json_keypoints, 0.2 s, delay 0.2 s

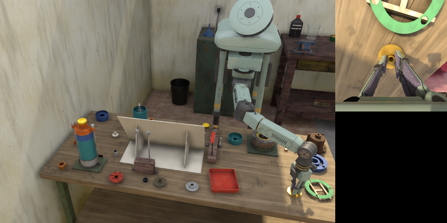R 804 297 28, 0 0 -100, 87 50 0, 19. Base. Camera 1956 -101 1142, -83 -18 -53, -21 98 0
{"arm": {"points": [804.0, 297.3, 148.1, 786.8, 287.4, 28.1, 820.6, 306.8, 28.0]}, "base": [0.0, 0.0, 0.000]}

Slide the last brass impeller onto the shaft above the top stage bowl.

{"arm": {"points": [804.0, 297.7, 173.9, 788.9, 289.1, 53.9, 818.7, 306.2, 53.8]}, "base": [0.0, 0.2, 0.000]}
